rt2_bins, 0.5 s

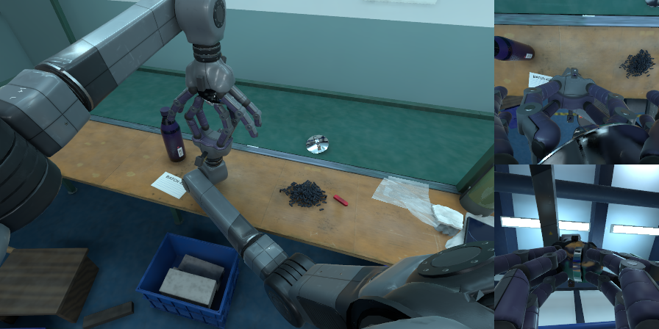R 644 -216 335, -8 -6 99, -76 -64 -10, 33, tips 22 -26 176, 22 26 176, -22 24 175, -22 -25 176. L 649 -218 263, 2 0 -100, -71 -70 -1, 151, tips 22 115 156, 22 -116 159, -22 -117 158, -22 116 159. Camera 123 -39 638, 64 -34 -69, -47 -88 0

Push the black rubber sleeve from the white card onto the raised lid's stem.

0 128 128 128 128 128 128 192 128 128 128 128 128 128 128 130 128 128 128 128 128 129 135 128 128 128 0 128 128 128 128 129 128 128 128 128 128 128 128
